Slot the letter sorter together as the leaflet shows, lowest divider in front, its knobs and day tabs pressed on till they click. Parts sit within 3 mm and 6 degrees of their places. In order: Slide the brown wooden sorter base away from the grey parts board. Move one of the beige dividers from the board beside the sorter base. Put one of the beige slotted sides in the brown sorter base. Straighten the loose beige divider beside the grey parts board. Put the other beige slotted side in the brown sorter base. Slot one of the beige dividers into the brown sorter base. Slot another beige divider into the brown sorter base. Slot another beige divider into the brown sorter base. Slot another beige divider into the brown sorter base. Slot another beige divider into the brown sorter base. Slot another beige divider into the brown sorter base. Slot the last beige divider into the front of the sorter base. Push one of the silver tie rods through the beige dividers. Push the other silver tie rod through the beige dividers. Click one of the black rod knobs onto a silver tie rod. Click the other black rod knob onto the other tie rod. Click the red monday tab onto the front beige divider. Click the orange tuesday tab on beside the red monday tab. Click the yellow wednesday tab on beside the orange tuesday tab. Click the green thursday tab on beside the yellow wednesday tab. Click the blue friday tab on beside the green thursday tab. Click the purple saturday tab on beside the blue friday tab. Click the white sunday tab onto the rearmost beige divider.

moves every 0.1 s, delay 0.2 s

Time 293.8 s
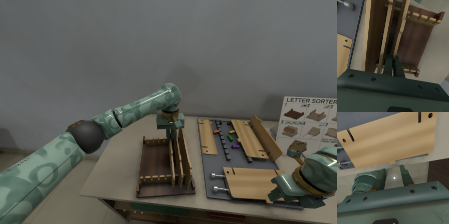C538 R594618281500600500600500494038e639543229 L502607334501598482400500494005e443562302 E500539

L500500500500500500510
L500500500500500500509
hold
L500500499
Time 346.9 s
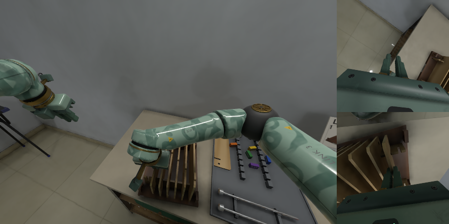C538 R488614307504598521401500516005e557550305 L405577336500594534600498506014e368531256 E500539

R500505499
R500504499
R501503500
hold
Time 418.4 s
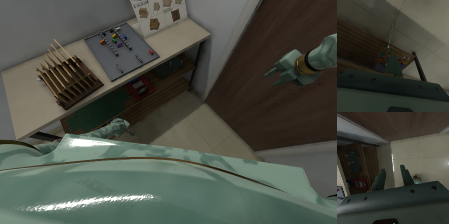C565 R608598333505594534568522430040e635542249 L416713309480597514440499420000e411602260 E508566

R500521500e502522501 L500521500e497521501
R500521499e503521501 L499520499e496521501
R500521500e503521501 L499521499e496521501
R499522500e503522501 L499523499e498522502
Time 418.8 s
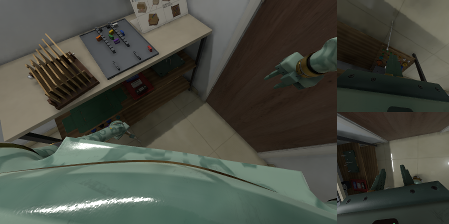C565 R608598329505594533568521430040e635542246 L416713305480597513440498420000e410602257 E508566

R500522500e503522501 L501522500e498522502
R500520500e503521501 L501520500e496521501
R500522499e503521501 L500521499e497521502
R500522499e503521501 L500522499e498521502
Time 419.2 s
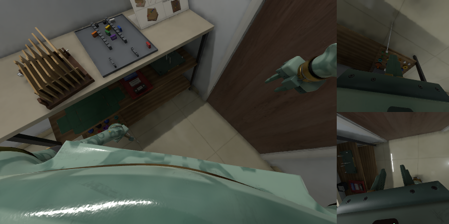C565 R607598325505594533568521430040e636542242 L415713300480597513440498420000e408602254 E508566

R500521500e503521501 L499521500e497521502
R500520500e503521502 L499520500e496521501
R500523500e503522502 L500522500e497522502
R500522500e503521501 L500522500e497522502
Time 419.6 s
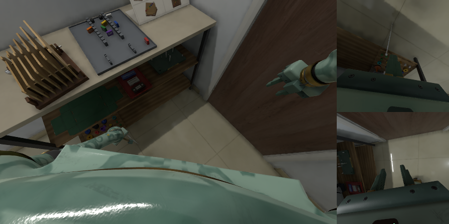C565 R607598321505594533568521430040e636541238 L414713296480597513440498420000e406601250 E508566

R500522500e503521501 L500522500e498521503
R500521499e502520501 L500522499e498520503
R500521499e502520501 L500521500e498520503
R500520499e502519502 L500519500e497520502
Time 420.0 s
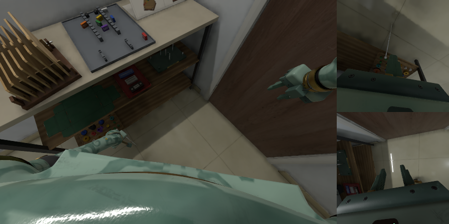C565 R606597316505594533568521430040e637540234 L414712291480597513440498420000e404601246 E508566

R500520500e502518502 L500519499e496519502
R500521500e502518502 L500521499e498520503
R500521500e502518502 L500521500e498520503
R500521499e502518501 L500521500e498520502
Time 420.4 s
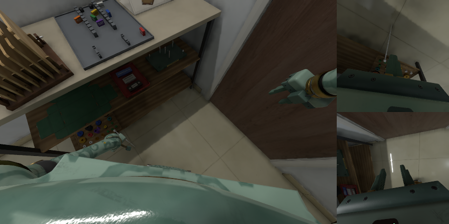C565 R605597311505594533568521430040e637539230 L413712286480597513440498420000e403600242 E508566

R500521499e502518501 L500521500e498521502
R499521500e502518502 L500520500e498520503
R500520500e502517502 L500520500e498520503
R500519500e502516501 L500519500e497519503
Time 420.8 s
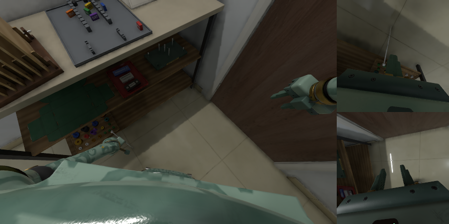C565 R605596305505594533568521430040e637537225 L412711280480597513440498420000e401599238 E508566

R500520499e502516501 L500520500e498520503
R500520499e502515501 L500520501e498520503
R500522499e502516501 L500522500e499521504
R500520500e501515501 L500521501e498520504
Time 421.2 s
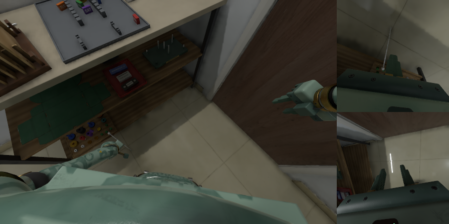C565 R604595300505594533568521430040e637535220 L412710275480597513440498420000e399597234 E508566

R500520500e501514502 L500521501e499520503
R500519500e501512501 L500520501e498519503
R500517499e501510501 L500517501e496518502
R500514499e500508500 L500514501e494516502
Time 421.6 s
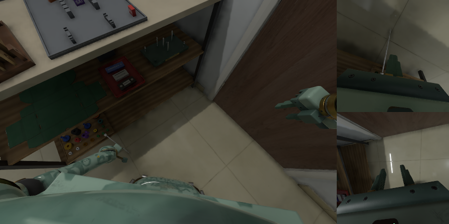C565 R603594294505594533568521430040e637531215 L411709269480597513439498420000e398596229 E508566

R500510500501500500500e500505500 L500511501501500499500e496512501
R500506499 L500507501e499507501
R500502499 L500503501e501503501
Le501502502
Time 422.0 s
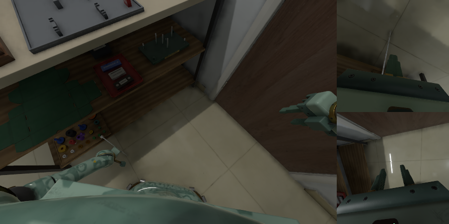C565 R602591289505594533568521430040e636525210 L410707264480597513439499420000e395593225 E508566

hold
hold
hold
L505503497500499500536
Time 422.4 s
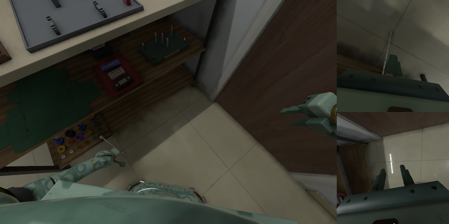C565 R602591288505594534568521430040e636525209 L410707265481597514439499420000e395593225 E508566

L510505494
L514508491500499499500
L516509490499499498500
L515508491
L512506493499499499500
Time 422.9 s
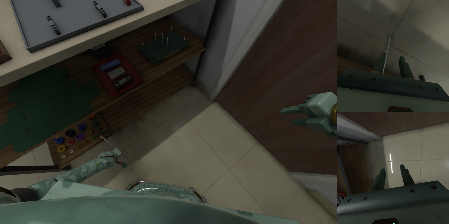C565 R602591288505594534568521430040e636525209 L413709263481597514440500420036e398595224 E508566

L507504496
hold
hold
hold
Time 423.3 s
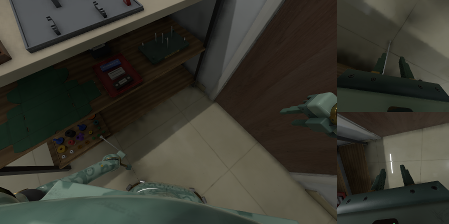C565 R602591288505594534568521430040e636525209 L418712260482598512441500419036e402597223 E508566

B501502500
B504507500
B509514500
B514522500
B518529500
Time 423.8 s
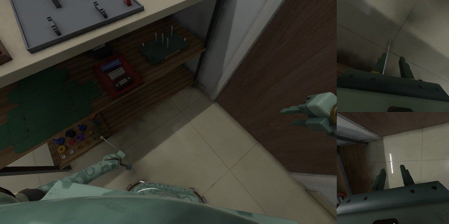C565 R602591289505594534568521430040e636525210 L418712260482598512441500419036e402597223 E508566

B521533500
B523536500
B523537500
B522536500
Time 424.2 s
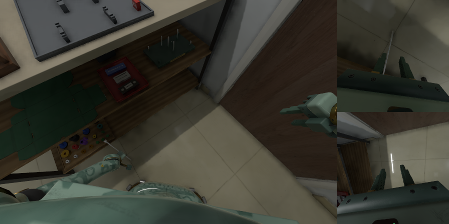C565 R602591289505594534568521430040e636525210 L418712260482598512441500419036e402597223 E508566

B520533501
B518528500
B514523500
B509515500
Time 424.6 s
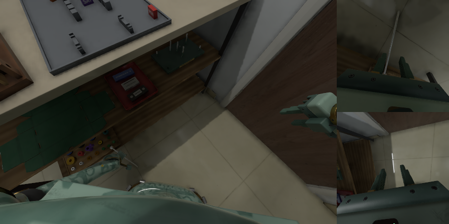C565 R602591288505594534568521430040e636525209 L418712260482598512441500419036e402597223 E508566

B505507500
hold
hold
hold
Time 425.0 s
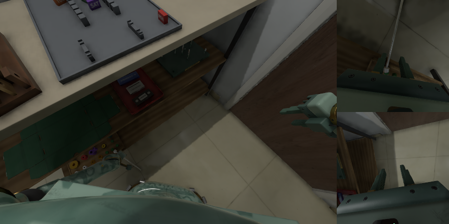C565 R603591288505594534568521430040e637525209 L419712260483598512441500419036e402597223 E508566

hold
hold
L500505501501500501500
L500512503502501502500
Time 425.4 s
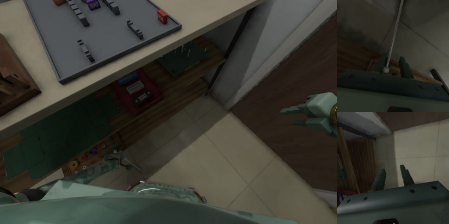C565 R602591288505594534568521430040e636525210 L418712260482598512441500419036e402597223 E508566

L500517504503501503500
L500518504503502504500
L499517503
L499516503502501502500
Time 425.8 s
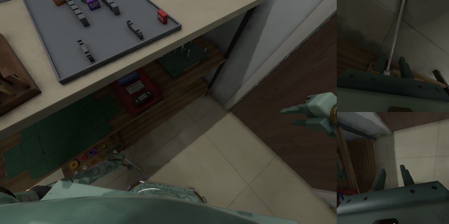C565 R602591288505594534568521430040e636525210 L418717261479597515440500420036e407600225 E508566

L498514503
L498512502501500501500
L497511502
L498511501
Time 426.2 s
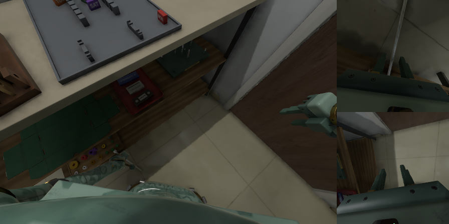C565 R602591288505594534568521430040e636525210 L418724262477596518439500420036e415603229 E508566

L498510502
L499508502
L499505501
hold
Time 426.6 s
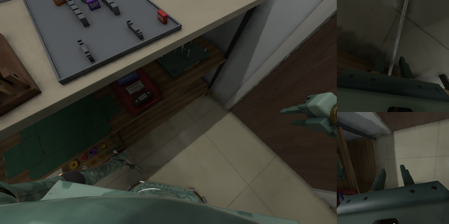C565 R602591288505594534568521430040e636525210 L417728263477596518439500420036e422605235 E508566

hold
hold
hold
L499499500500500500464
hold
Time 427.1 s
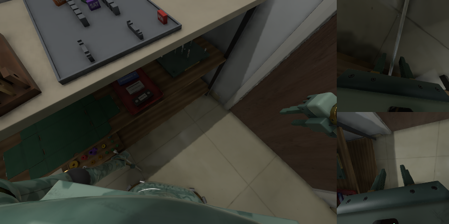C565 R602591288505594534568521430040e636525210 L417729263477596518439500420036e425606237 E508566

hold
hold
L501500500
hold
hold
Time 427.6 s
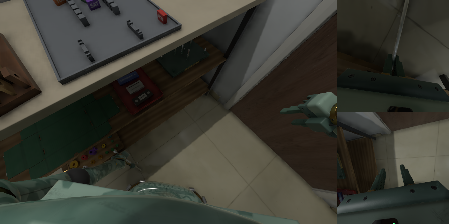C565 R602591288505594534568521430040e636525210 L416729263476596518439500420007e425606237 E508566

hold
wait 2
L500495500
L500490500
L499486499
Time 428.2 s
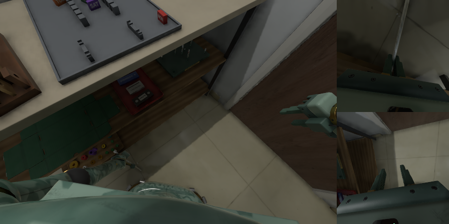C565 R602591288505594534568521430040e636525210 L416729263476595518439500420007e425606237 E508566

L500484499
L501482499
L501481498
L502481497
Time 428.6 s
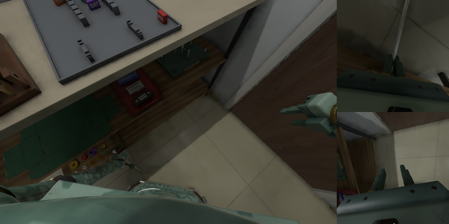C565 R602591288505594534568521430040e636525209 L417724263477596518439500420007e416604231 E508566

L502481496
L502483496
L502487496
L501492498
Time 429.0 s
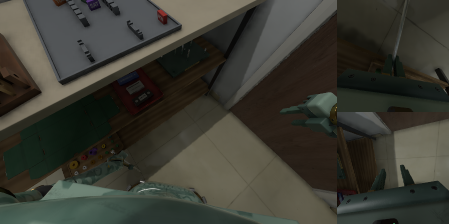C565 R602591288505594534568521430040e636525210 L417716262477596518439500420007e408600224 E508566

hold
hold
hold
hold
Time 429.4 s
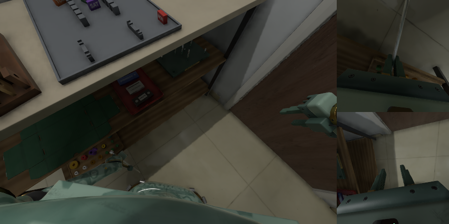C565 R602591288505594534568521430040e636525210 L418712261477596518439500421007e405599222 E508566

hold
L501500500
hold
hold
L500500500
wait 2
B496495500
B489488500
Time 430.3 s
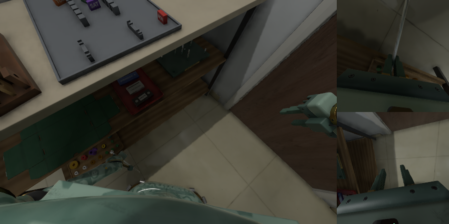C565 R602591288505594534568521430040e636525210 L418713261477596518439500421007e406599222 E508566

B481479500
B473471500
L500499499 B468464500
B464460500
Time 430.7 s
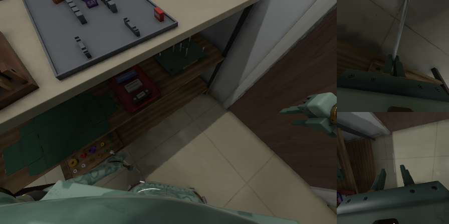C565 R602591288505594534568521430040e637525209 L418713261477596518439500421007e406599222 E508566

B463459500
B463459501
B465461500
B469466500
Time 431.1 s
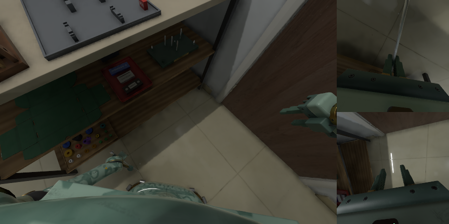C565 R602591288505594534568521430040e636525209 L418713261477596518439500421007e406599222 E508566

B475472500
B482480500
B490489500
hold
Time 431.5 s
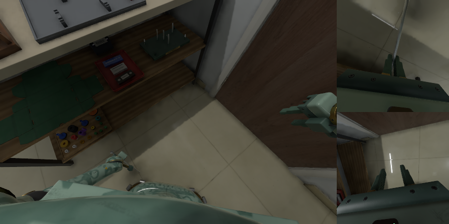C565 R602591289505594534568521430040e636525210 L418713261477596518439500421007e406599222 E508566

hold
hold
hold
hold
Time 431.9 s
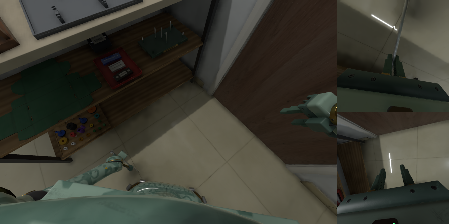C565 R602591288505594534568521430040e637525209 L418713261477596518439500421007e406599222 E508566

R500497500 L500498500
R500494499e500495499 L500494501e500495499
R500489499e500492498 L500490502e501491499
R500485499501500500500e500491498 L500486501501500500500e501487498
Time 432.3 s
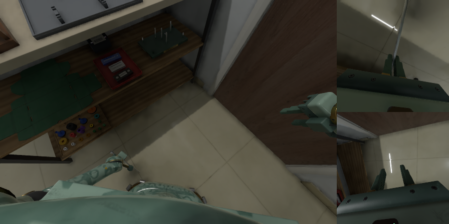C565 R602591289505594534568521430040e636525209 L418712261477596518439500421007e405599222 E508566

R500483500e500491498 L500483500e501485497
R500479500e499489497 L500479500e500481497
R500475499e499488497 L500476501e500479497
R500472499e499488497 L500474500e498478495
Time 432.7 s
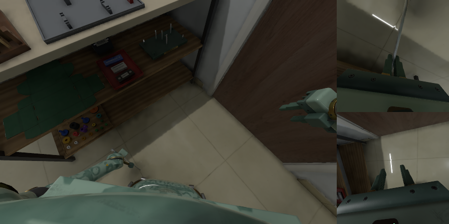C565 R603591292505594534568522430040e637528212 L419713266477595519439501421007e406601225 E508566

R499472499e499489497 L500473500e497478494
R500475500e499489497 L500475500e498479495
R500478500e498490498 L500477501e500480497
R500478500e498489498 L500479500e501480498
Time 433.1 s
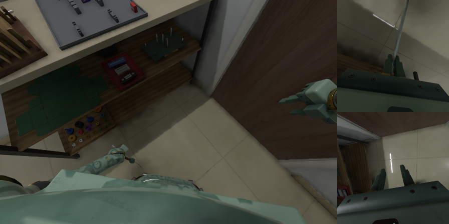C565 R604590298505594534568522430040e637532217 L420712272477595519439501421007e406602229 E508566

R500479499e498489497 L501480500e502480498
R500479500501500500500e498489498 L501479499e501480497
R500479500e498489498 L500479500e501480497
R499479499e497488499 L500480499e501480498
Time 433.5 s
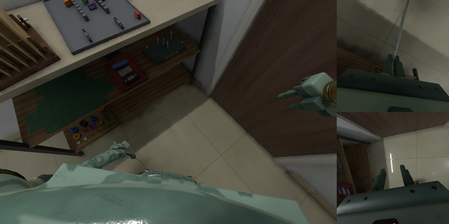C565 R605590303505594534568522430040e637537222 L421712277477595519439501421007e407603233 E508566

R500478499e497487499 L500479500e501479497
R500478500e497486499 L500478500e501479497
R500479500e497485499 L499479500e501479497
R499479500e497485499 L500479500e502480498
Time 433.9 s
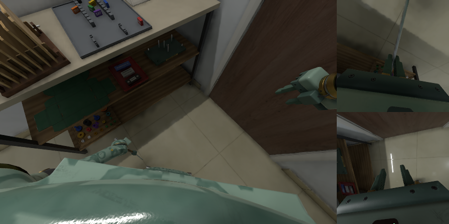C565 R605590309505594535568522430040e637541226 L421713283477595519439501421007e408604237 E508566

R500479499e497485499 L500479500e502479498
R500479499e497484499 L500479499e502479498
R500478499e497483499 L500478499e501479497
R500478500e497483500 L500478500e501479497
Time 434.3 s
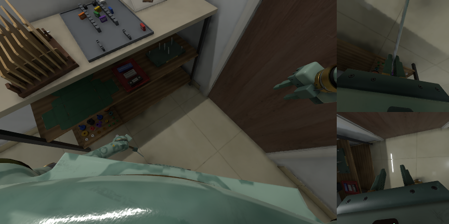C565 R606591314505594535568522430040e636545231 L422714288477595519439501421007e410604241 E508566

R500479500e497483500 L500479500e501479498
R500479500e497482500 L500480500e502479499
R499480499e497482500 L500480499e503479498
R500479499e497481500 L500478499e502479497
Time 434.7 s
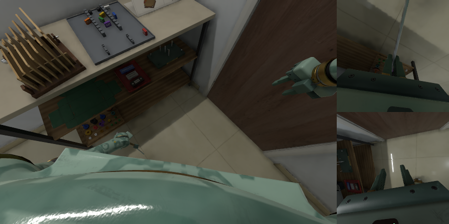C565 R607592319505594535568522430040e636547235 L423714292477595519439501420007e411605245 E508566

R500479500e497481500 L500478499e502479498
R500478500e497481500 L500478500e502478499
R500478500e497480500 L500479500e503479499
R500478499e497479500 L500479499e502479498
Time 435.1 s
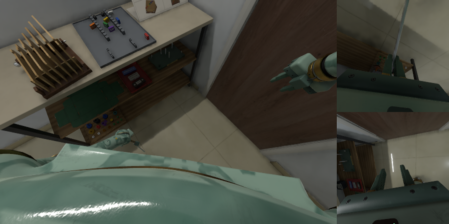C565 R607592323505594535568522430040e635548239 L423714297477595519439501420007e412606249 E508566

R499479500e497480500 L500479499e502479498
R499480500e497480500 L500479499e503479499
R500480500499500500500e497479500 L500479499e503478499
R500478499e497478500 L500478499e503478499
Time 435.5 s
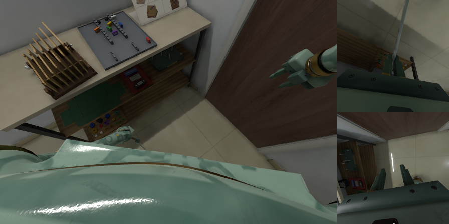C565 R608593327505594535568522430040e635549243 L424715301477595519439501420007e414606252 E508566

R500477500e497477499 L500477499e502478498
R500478500e498478499 L500478499e503478499
R500479500e498478499 L500479499e504478500
R500482499e498478499 L500481500e507478502
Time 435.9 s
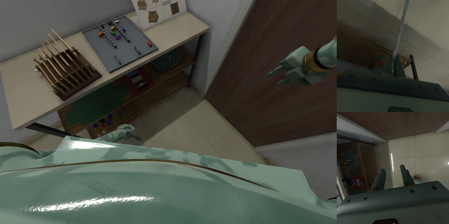C565 R608593331505594534568522430040e634549247 L424715304477595519439501420007e416606256 E508566

R500484500e498479499 L500484499499500500500e509480503
R500488500e498484500 L500488499e507485502
R500492500e499490500 L500492499e503491500
Re500495500
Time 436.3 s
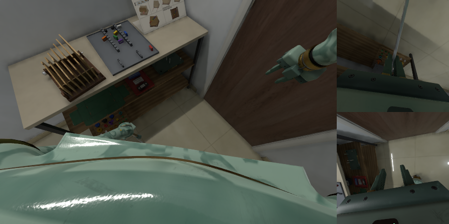C565 R609595335505594534568522430040e634549250 L425717307477596518440500420007e419606260 E508566

hold
hold
hold
L497493501500497499500
L494487501499492498500
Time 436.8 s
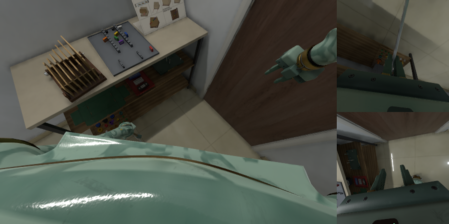C565 R609596335505594534568522430040e633548250 L425717308477596518439500420007e420605260 E508566

L490480501498487497500
L488475502498484496500
L487471503498483496500
L487469504498482495500
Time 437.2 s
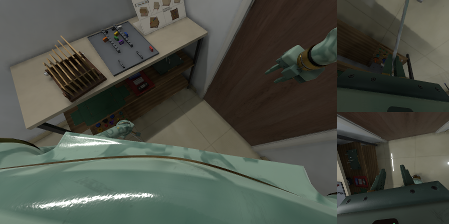C565 R609596335505594534568522430040e633548250 L423713308478596514448500415007e415604258 E508566

L487468504498482495500
L487466505498482495500
L488464506499483494500
L489461507499483493500
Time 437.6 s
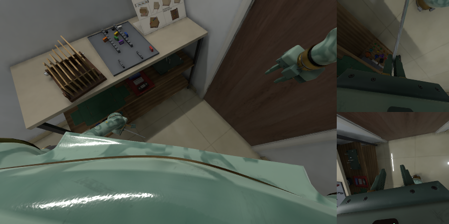C565 R609596335505594534568522430040e633548250 L418700309482598507471501404007e405601254 E508566

L490458509499484492500
L491454510499485492500
L493452511499488491500
L494451512499490491500
